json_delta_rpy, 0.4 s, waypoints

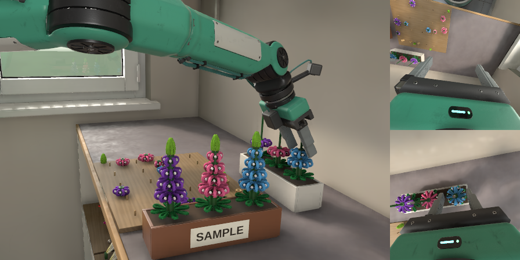R 829 -389 133, 50 -4 -87, -2 -100 3, 56. L 627 61 431, 0 0 -100, 0 100 0, 110. Base. Camera 315 -996 358, 38 89 -25, 92 -39 2

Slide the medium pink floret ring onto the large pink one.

{"right": {"position": {"x": -45.8, "y": 25.4, "z": 29.6}}, "left": {"position": {"x": -0.9, "y": -0.2, "z": 0.5}}}
